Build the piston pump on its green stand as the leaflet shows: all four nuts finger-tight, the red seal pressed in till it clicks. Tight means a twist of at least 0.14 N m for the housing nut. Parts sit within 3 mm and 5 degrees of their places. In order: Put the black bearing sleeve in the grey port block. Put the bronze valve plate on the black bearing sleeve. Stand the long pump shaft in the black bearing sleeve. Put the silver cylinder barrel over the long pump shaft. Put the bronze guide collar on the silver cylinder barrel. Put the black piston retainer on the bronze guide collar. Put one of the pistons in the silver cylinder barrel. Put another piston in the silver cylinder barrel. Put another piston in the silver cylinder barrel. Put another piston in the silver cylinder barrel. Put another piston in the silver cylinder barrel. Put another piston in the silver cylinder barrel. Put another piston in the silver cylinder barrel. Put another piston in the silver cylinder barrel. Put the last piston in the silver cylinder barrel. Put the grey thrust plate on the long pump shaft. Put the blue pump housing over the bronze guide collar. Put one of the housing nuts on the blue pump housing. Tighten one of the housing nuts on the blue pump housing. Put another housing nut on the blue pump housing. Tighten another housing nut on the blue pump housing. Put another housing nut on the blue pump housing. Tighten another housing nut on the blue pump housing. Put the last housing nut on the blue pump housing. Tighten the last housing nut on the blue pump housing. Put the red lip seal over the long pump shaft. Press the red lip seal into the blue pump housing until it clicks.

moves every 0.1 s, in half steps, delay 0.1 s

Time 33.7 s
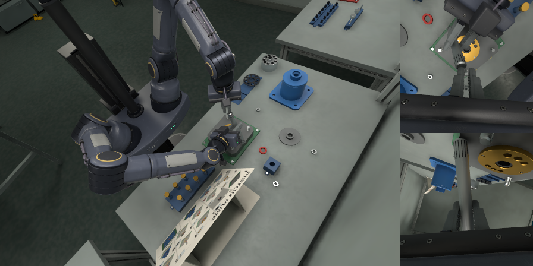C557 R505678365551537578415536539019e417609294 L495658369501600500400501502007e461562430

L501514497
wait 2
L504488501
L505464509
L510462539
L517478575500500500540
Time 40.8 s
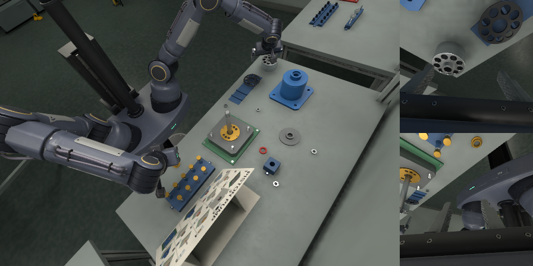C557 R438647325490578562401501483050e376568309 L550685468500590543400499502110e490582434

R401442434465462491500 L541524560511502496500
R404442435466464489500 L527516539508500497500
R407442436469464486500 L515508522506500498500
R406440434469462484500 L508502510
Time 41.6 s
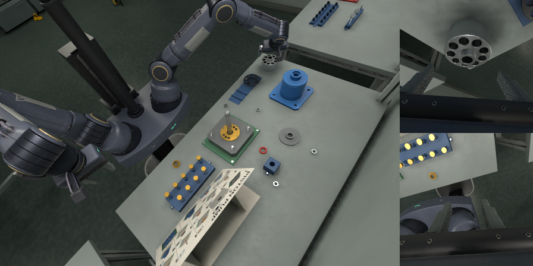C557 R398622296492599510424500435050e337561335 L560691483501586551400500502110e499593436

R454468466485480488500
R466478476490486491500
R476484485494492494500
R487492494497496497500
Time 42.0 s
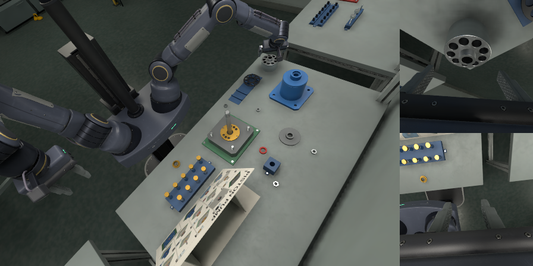C557 R390616290499600501433500426050e331563341 L560691483501586551400500502110e499593436

hold
hold
hold
hold
L498522501
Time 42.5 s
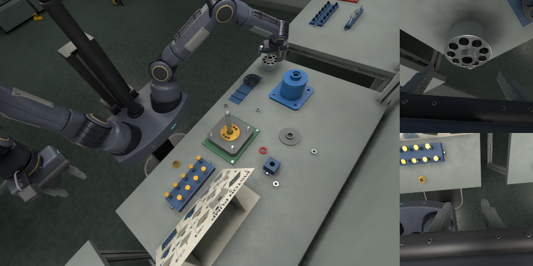C557 R389615289500600500434500425050e331563342 L560691483501586551400500502110e499593436

L498546501
L499556503
L499552503
L498540501
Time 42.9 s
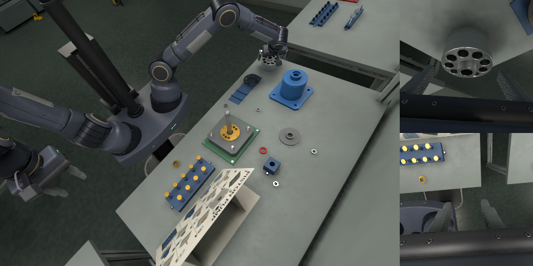C557 R389615289500600500434500425050e331563342 L560699483501586552400500502110e502598436

L498526501
R496500499 L498510501
hold
L497498499
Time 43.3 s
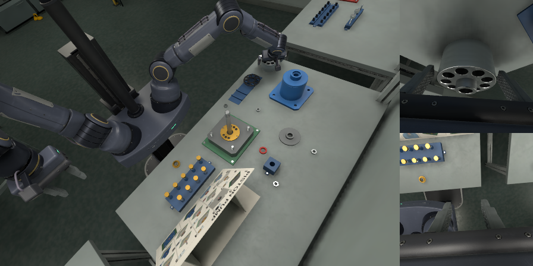C557 R389615289500600500434500425050e331563342 L560706483501586551400500502110e504602435

L497498499500500500468
hold
L498498501
hold
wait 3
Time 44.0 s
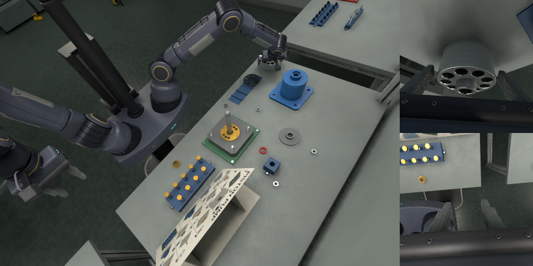C557 R389615289500600500434500425050e331563342 L560706483501586551400500502103e504602435

hold
hold
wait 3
L486474479
L474452456500502500500
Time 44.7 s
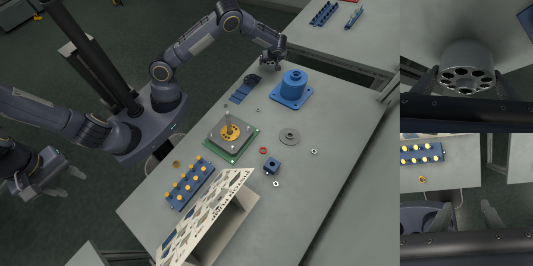C557 R389615289500600500434500425050e331563342 L560706483501586551400500502090e504602435

L464428436500504500500
L456410425502506499500
L450414414501506497500e445424458
L450424416501506497500
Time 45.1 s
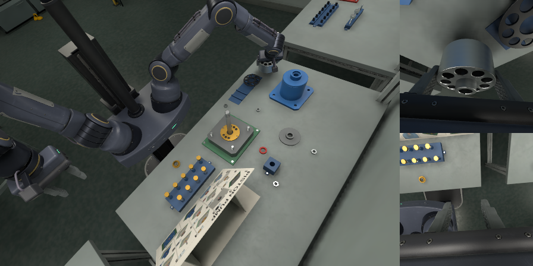C557 R389615289500600500434500425050e331563342 L552693468503586551400500506090e494586427

L448432417502506499500
L450430416502504499500
L450432414500504500500
L450434414500506500500
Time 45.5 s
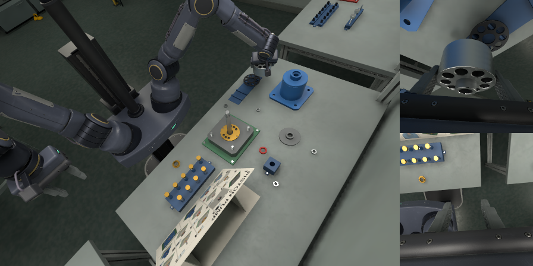C557 R389615289500600500434500425050e331563342 L543683453505586551400500509090e484576423

L448434415502506499500
L450434414502506499500
L450434416502506499500
L450434414502506499500
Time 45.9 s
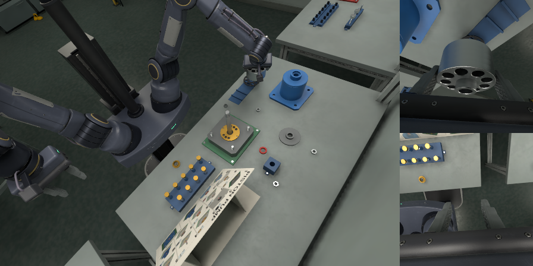C557 R389615289500600500434500425050e331563342 L531669432507586551401500514090e470566423

L450436414499506498500
L449438412499506498500
L449440412502506499500
L448438408502506499500
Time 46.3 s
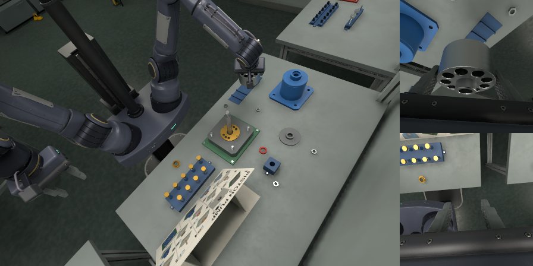C557 R389615289500600500434500425050e331563342 L522659416509586550402500518090e464563424

L445440407500506500500
L446444409500506500500
L445450407500506500500
L446456409501506497500
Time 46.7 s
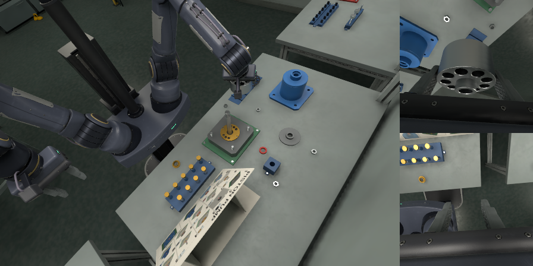C557 R389615289500600500434500425050e331563342 L509648394511586550403500523090e460562420

L445466407501506497500
L446476409500506500500
L457500428500506500500
L469520450e495510451
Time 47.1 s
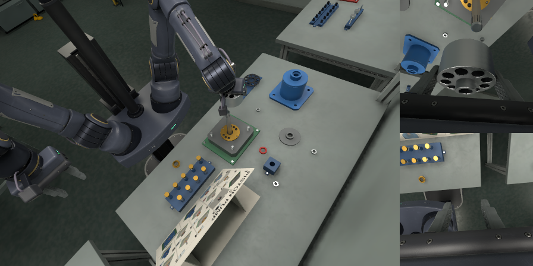C557 R389615289500600500434500425050e331563342 L500643377513586549403500526090e458562412

L482524473e496508461
L491516488
L498504501
hold
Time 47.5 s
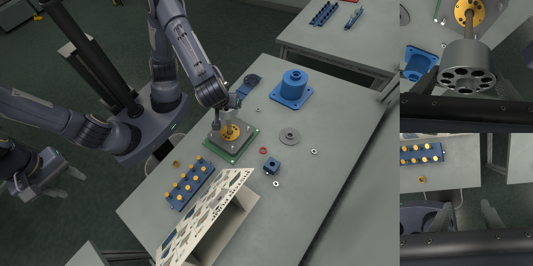C557 R389615289500600500434500425050e331563342 L495649370514586549404500528090e458564405

hold
L499488498
L499490498502502499500
L500500500
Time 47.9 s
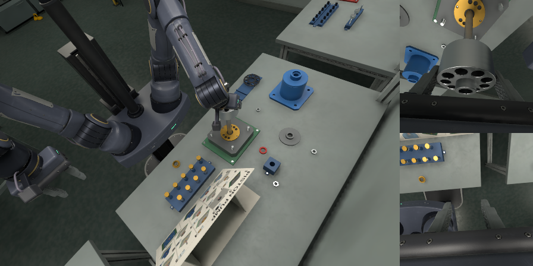C557 R389615289500600500434500425050e331563342 L496650370514586549404500528090e458564405

L500512500
L500524500
L498536501
L496554501
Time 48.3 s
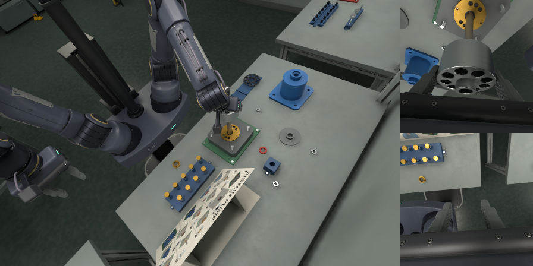C557 R389615289500600500434500425050e331563342 L496656370515586549404500529090e460565402

L496568501
L497574499
L497574499
L496572501
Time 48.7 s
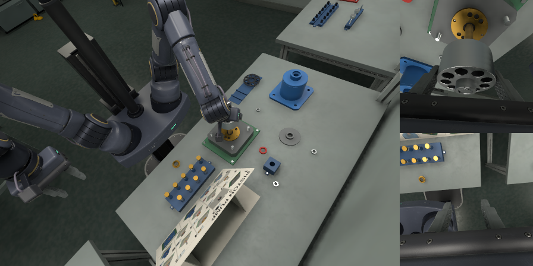C557 R389615289500600500434500425050e331563342 L496670370515586549404500528090e462569396

L496566501
L498552501
L497538499
L498522501
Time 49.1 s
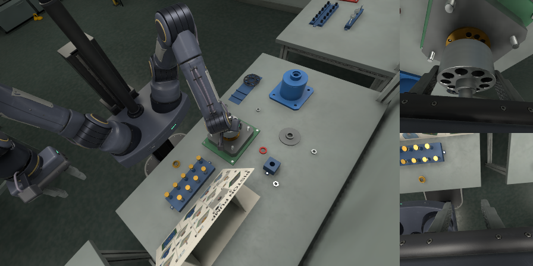C557 R389615289500600500434500425050e331563342 L496687370515586549404500529090e466576387

L498510501
L498500501
hold
L497490499
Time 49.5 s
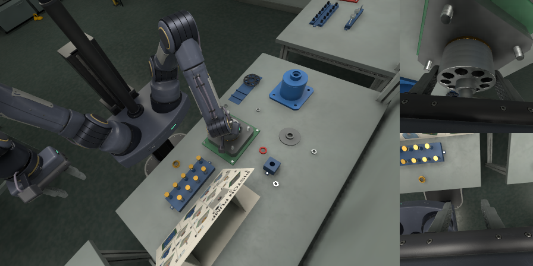C557 R389615289500600500434500425050e331563342 L496692370515586549404500528090e467578384

R499498503
L498500501500500500517
hold
hold
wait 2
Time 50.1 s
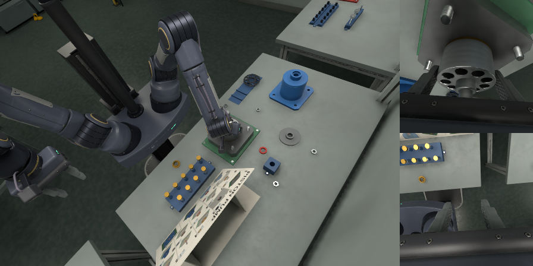C557 R389615289500600500434500425050e331562342 L496692370515586549404500528100e467579383

hold
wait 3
L499498504
L501498504
L501498504
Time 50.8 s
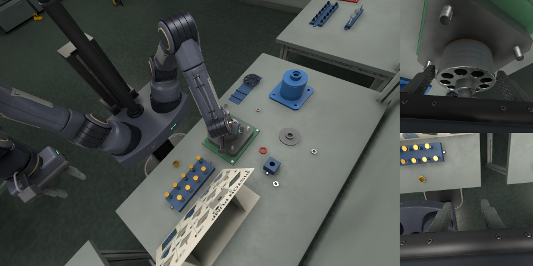C557 R389615289500600500434500425050e331563342 L496692370515586549404500529107e467579383

hold
hold
hold
L495468487
L490438472
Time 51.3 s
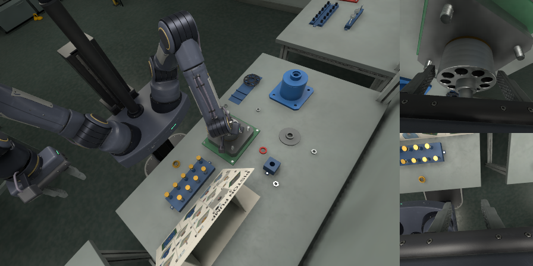C557 R389615289500600500434500425050e331563342 L496691370515586550404500528107e468579384

L482418462
L474414456500502500460
L451432454500504500460
L426456454502508499460
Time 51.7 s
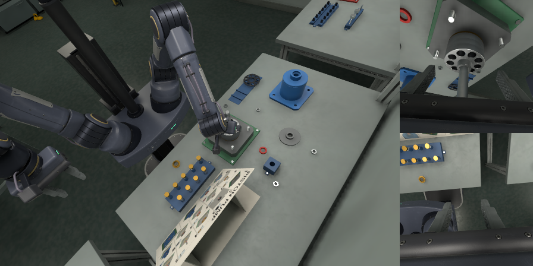C557 R389615289500600500434500425050e331563342 L491674361515586549404500529107e463573388

L407490461504510499500
L404518471504510499465
L402530476502510499500e453510459
L400532477502512499500
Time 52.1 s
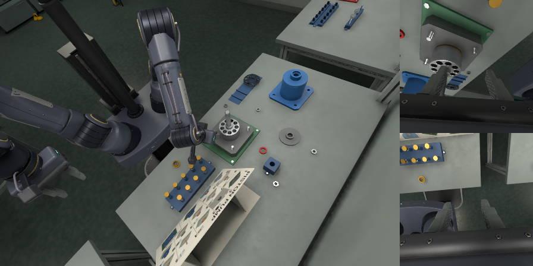C557 R389615289500600500434500425050e331562342 L469675352520585549407500537067e452573381

L398534475502512499500
L400534477501512502500
L404532475501510502500
L404534475502510499500
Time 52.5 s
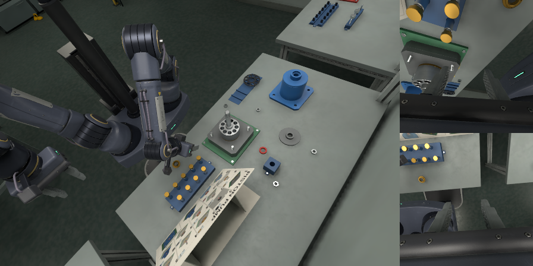C557 R389615289500600500434500425050e331562342 L448682346525584549411500545060e441577372

L412542479502510499500
L422550484500510500500
L443556489
L466554495500504500500
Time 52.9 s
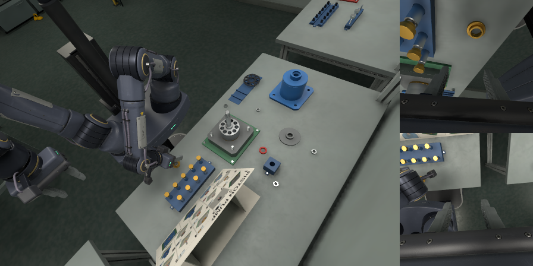C557 R389615289500600500434500425050e331562342 L431693342529583548414500551060e431585363

L484544497
L496530501
L501514502
hold
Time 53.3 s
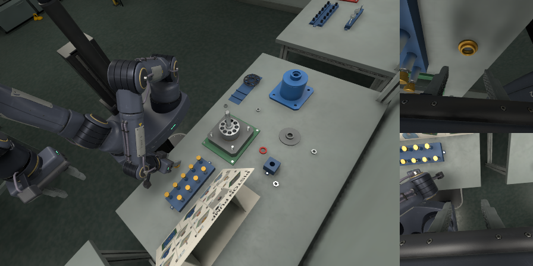C557 R389615289500600500434500425050e331562342 L429700341529583548415500552060e429590359

hold
L499518503
L499536503
L501544502
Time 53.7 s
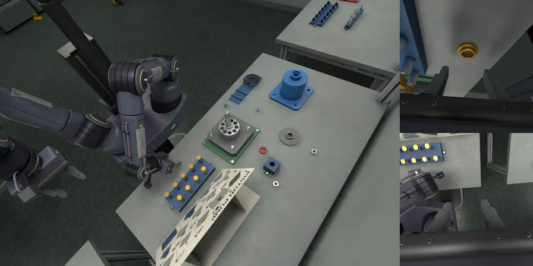C557 R389615289500600500434500425050e331562342 L429703341529583548415500552060e429591358

L500540500
L499530503
L499520503
hold
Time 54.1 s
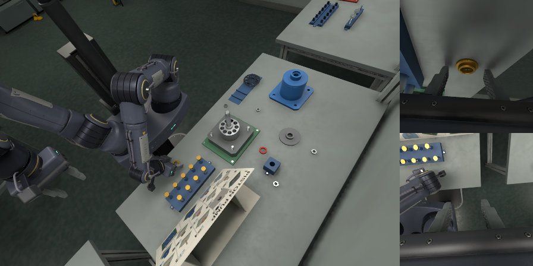C557 R389615289500600500434500425050e331562342 L429710341529583548415500552060e428597354

L501502502
L501500502498500501467
hold
L499498503500500500500
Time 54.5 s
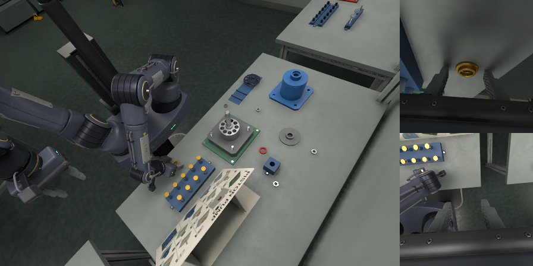C557 R389615289500600500434500425050e331562342 L429711341529583547415500552060e428597354

hold
hold
hold
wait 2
L515470507
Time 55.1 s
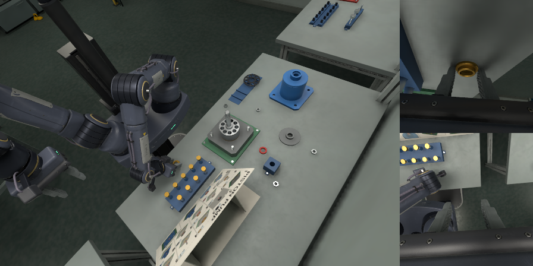C557 R389615289500600500434500425050e331562342 L429711341529583548415500552038e428597354

L533440516
L554426525
L567424533
L574424535
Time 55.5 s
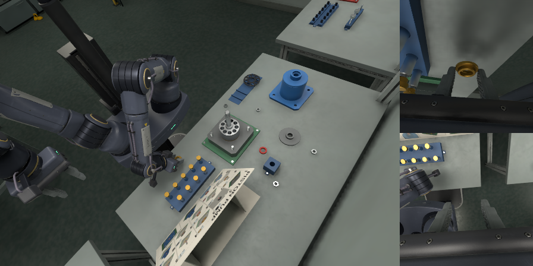C557 R389615289500600500434500425050e331562342 L437699344529583547415500552037e435585363

L579424535
L579428535
L581426535
L576428534
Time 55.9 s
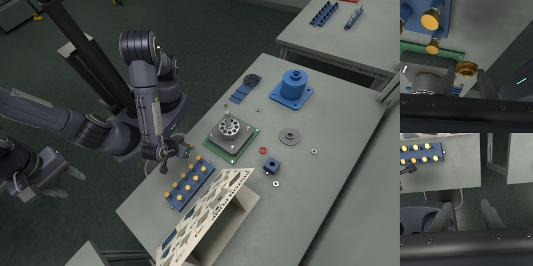C557 R389615289500600500434500425050e331562342 L452685351529583547415500552037e442576373

L577426536
L579426537
L579426537
L577426536
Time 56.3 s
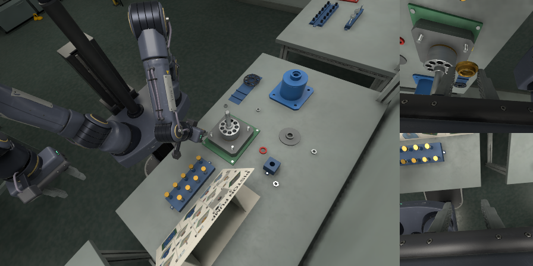C557 R389615289500600500434500425050e331562342 L469670358529583547415500552037e450568388

L579426535
L578432533
L576440534
L561474529
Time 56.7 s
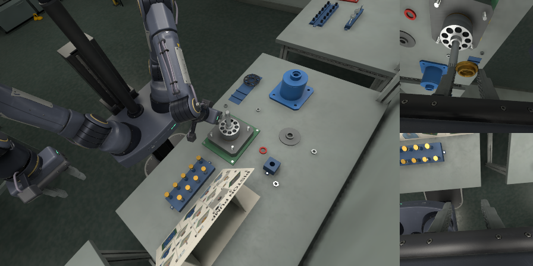C557 R389615289500600500434500425050e331562342 L486654365529583547414500552037e454563402

L549506523e508502504
L526522514
L508522505
L501514502
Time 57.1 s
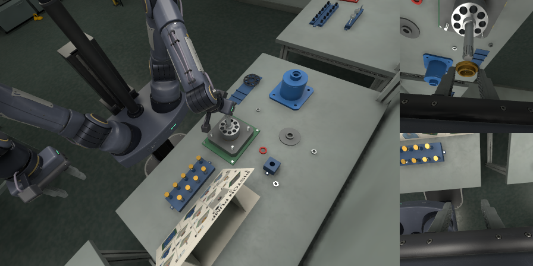C557 R389615289500600500434500425050e331563342 L496653370529583548414500552038e457563405

hold
hold
hold
L497510503
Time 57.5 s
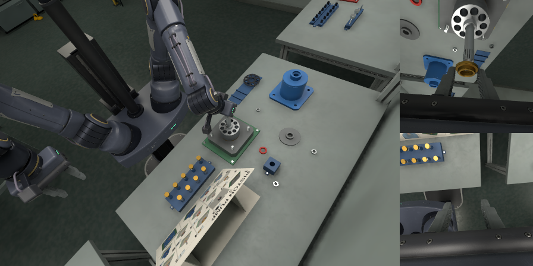C557 R389615289500600500434500425050e331563342 L497655370529583548415500552038e457564404

L495522504
L495536504
L497548503
L499566503
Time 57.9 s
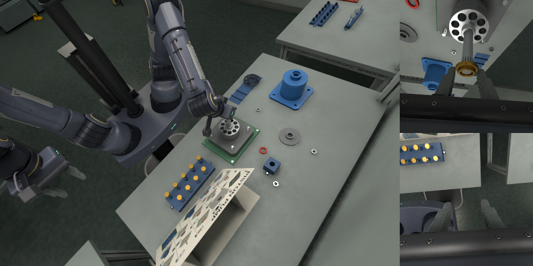C557 R389615289500600500434500425050e331563342 L496661370529583548415500552038e458565402

L499576503
L499570503
L499556503
L499538503
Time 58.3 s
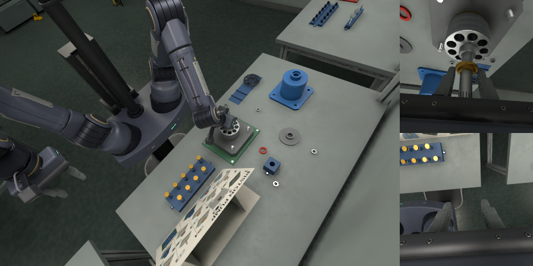C557 R389615289500600500434500425050e331563342 L496678370529583548415500552038e461570391

L499524503
L499510503
hold
L499500503
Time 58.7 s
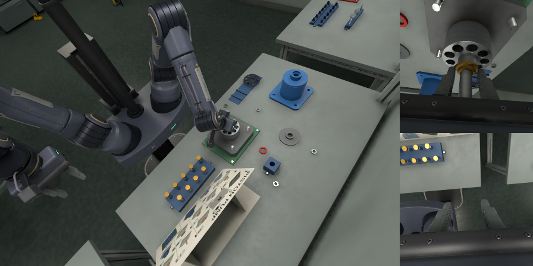C557 R389615289500600500434500425050e331563342 L496681370529583548415500552038e462572389

hold
L499500503500500500517
hold
hold
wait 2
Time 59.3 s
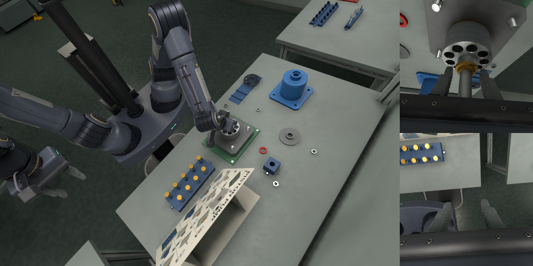C557 R389615289500600500434500425050e331563342 L496681370529583548415500552055e462572389

hold
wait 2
L501466504
L503432509500498500540
L509414524500496500540
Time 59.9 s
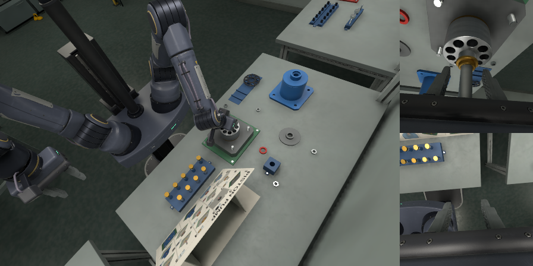C557 R389615289500600500434500425050e331563342 L496674371529583548414500552055e461569394

L515412541500496500540
L525428563500494500540
L534454583500490500540
L539484596498488501535
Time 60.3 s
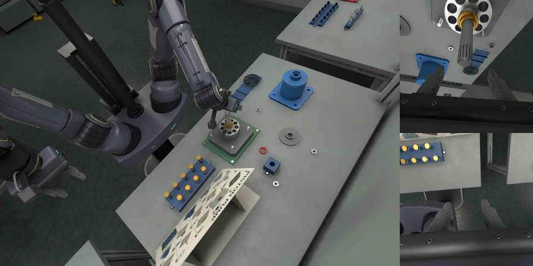C557 R389615289500600500434500425050e331563342 L501660383526583549412500547089e459563411

L541506600500488500500
L539522595500490500500
L539532595500490500500
L538540593500490500500
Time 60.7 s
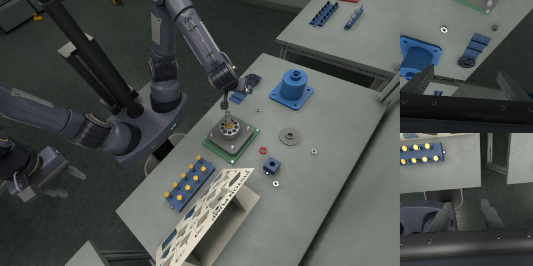C557 R389615289500600500434500425050e331563342 L509663401522584550409500541110e460562419

L537544591498490501500
L534546588498490501500
L534548588499490498500
L534552588499490498500
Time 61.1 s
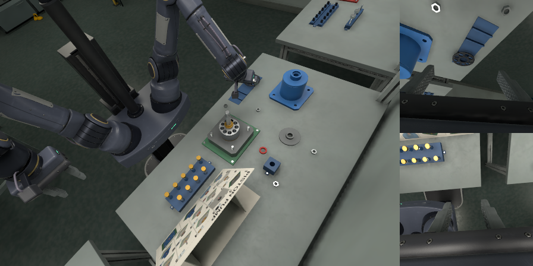C557 R389615289500600500434500425050e331563342 L517673421518584551406500534110e465564422

L534550583500490500500
L535550585500490500500
L534550583497490499500e545530490
L532550582497492499500
